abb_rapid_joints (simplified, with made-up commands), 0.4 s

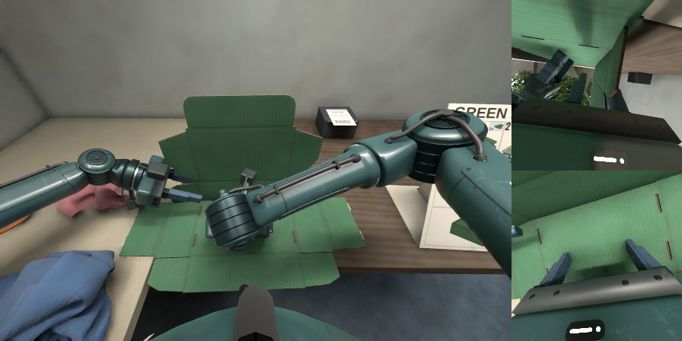R joints 88 8 -105 115 52 -88 112, 391 32 18, 51 0 -86, 1 -100 0, 100. L joints 55 59 -68 96 135 -51 96, 466 139 60, 7 -91 -42, 100 4 9, 37. Torso joints 307. Base. Head 0 42. Camera 111 0 442, 74 0 -67, 0 -100 0
T_ROB_R: MoveAbsJ [87.9,7.7,-104.9,115.0,52.4,-88.0,112.0], v10, fine, tool0;
T_ROB_R: g_MoveTo 99.8;
T_ROB_L: MoveAbsJ [54.6,58.6,-67.7,96.3,135.2,-51.5,96.1], v10, fine, tool0;
T_ROB_L: g_MoveTo 36.7;
Set_torso [306.9];
Set_base [0.0,0.0,0.0];
Set_head [0.0,42.0];

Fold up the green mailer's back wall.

T_ROB_R: MoveAbsJ [86.8,7.8,-105.8,113.8,51.9,-86.8,111.8], v20, fine, tool0;
T_ROB_R: g_MoveTo 100.0;
T_ROB_L: MoveAbsJ [54.9,54.5,-67.4,83.9,138.6,-61.2,95.4], v150, fine, tool0;
T_ROB_L: g_MoveTo 39.7;
Set_torso [306.0];
Set_base [0.0,-0.1,0.0];
Set_head [0.1,41.9];
